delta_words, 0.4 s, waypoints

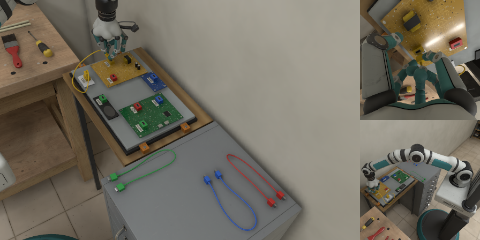R -225 772 1015, -8 100 -4, -77 -9 -63, 55, tips 0 -66 147, 17 -1 148, -9 -15 108, 14 -19 85, -14 -3 147. Base. Camera 853, 5 74 67, 100 -6 0

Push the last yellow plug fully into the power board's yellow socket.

R right 12 up 1 away 8 tipnear 5 tipleft 5 open 2t500500500i486500494m497497489r499501508l513501493 B500500500
